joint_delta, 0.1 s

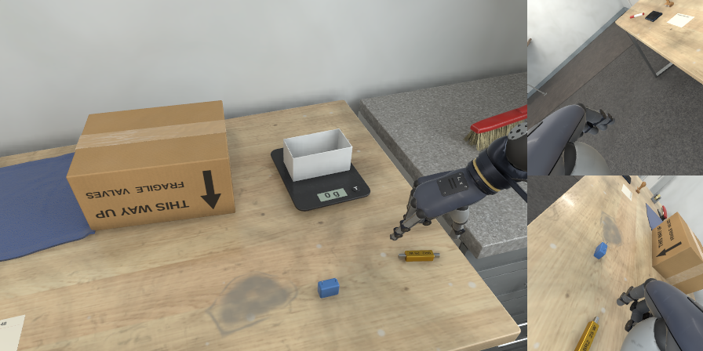R joints 60 127 -107 138 15 -29 70, 236 -491 69, -2 -14 -99, 97 -22 1, 62, tips 15 -5 124, 15 99 125, 6 43 75, -10 40 66, -21 39 60. L joints 100 8 -81 112 66 -104 99, 437 -66 281, 0 0 -100, -100 0 0, 96, tips 15 12 123, 21 -106 124, 4 -106 125, -13 -107 122, -28 -104 102. Torso joints 762. Camera 590 -92 619, -14 -75 -65, -97 23 -5

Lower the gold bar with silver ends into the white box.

R499500500500501501500499t500500500i500499500m500500500r500500500l500500500 L500500500500500500500500
